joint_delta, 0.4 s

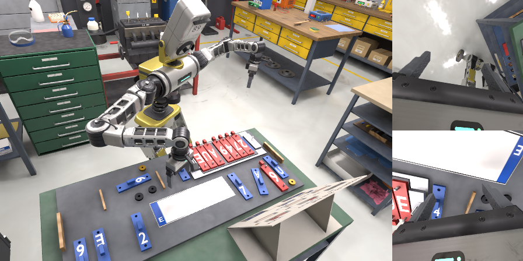R joints 73 83 -71 115 -90 93 36, 358 -380 90, 0 1 -100, -7 -100 0, 100. L joints 143 89 -123 118 101 -107 44, 319 398 184, 0 0 -100, 24 -97 0, 110. Torso joints 389. Base. Camera 716 -914 860, -38 68 -63, 84 54 7

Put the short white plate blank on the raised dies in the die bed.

R530443445484478482787500 B500500500
